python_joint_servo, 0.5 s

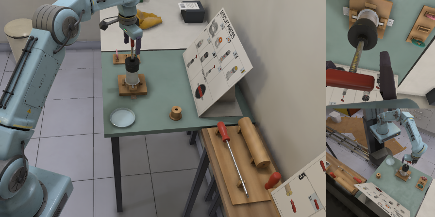R joints 3 50 -17 54 -14 92 -5, 708 -110 1017, 0 1 -100, 63 78 1, 72. Torso joints 504. Base. Camera -205 -443 1690, 67 11 -74, 26 -96 8
arm.servo_j([0.045, 0.879, -0.298, 0.948, -0.236, 1.602, -0.090])
arm.gripper.move(0.072)
torso.move(0.504)
base.move(0.000, 0.000, 0.000)

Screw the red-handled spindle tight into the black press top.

arm.servo_j([0.143, 0.748, -0.057, 1.184, -0.372, 1.437, -1.071])
